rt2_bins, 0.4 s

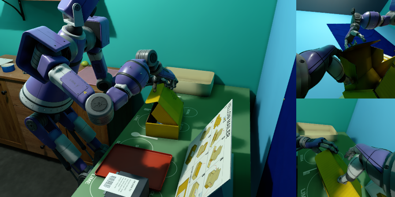R 486 54 972, -14 21 -97, 81 59 1, 70, tips 15 4 124, 24 89 125, 6 89 125, -10 40 66. L 496 164 900, 62 -66 -42, -26 33 -91, 70, tips 15 -4 125, 23 -90 125, 7 -90 125, -10 -40 66. Base. Camera 679 -955 1461, -23 85 -47, 97 25 -2

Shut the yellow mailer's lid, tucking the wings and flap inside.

0 116 165 119 121 130 134 70 128 128 128 128 128 128 128 128 128 128 128 128 133 136 132 141 154 122 72 127 127 127 129 128 128 128 128 128 128 128 128 128 128 128
